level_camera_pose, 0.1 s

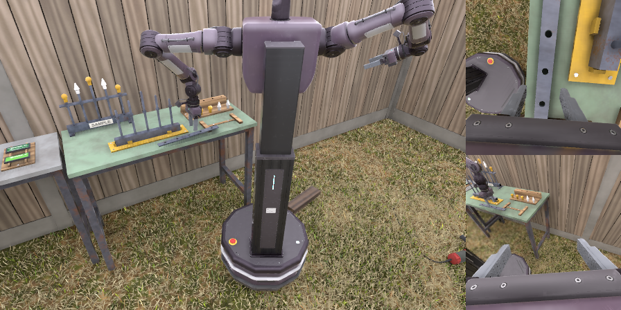R 671 431 1442, -74 49 46, 53 0 85, 110. L -223 770 1428, -7 100 -5, -49 0 87, 54. Base. Camera 1615, 0 56 83, 100 0 0
R668608610426549546553500585110 L444692607493600495451500587054 B500500500

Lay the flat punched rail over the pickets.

R668608611 L444693607493600496451500587054
